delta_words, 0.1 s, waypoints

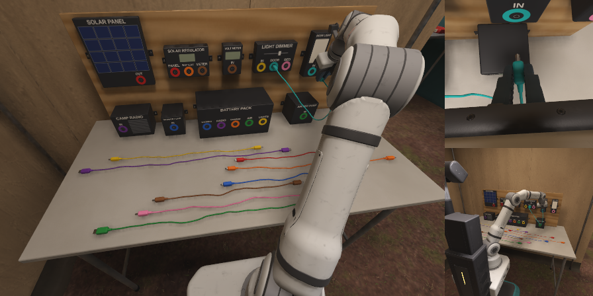R 388 317 727, 7 85 52, 97 -17 15, 13. Base. Head -8 44. Camera 550, 0 70 72, 100 0 0

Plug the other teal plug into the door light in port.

R left 1 away 16 tipaway 0 close 13 B500500500 E499500
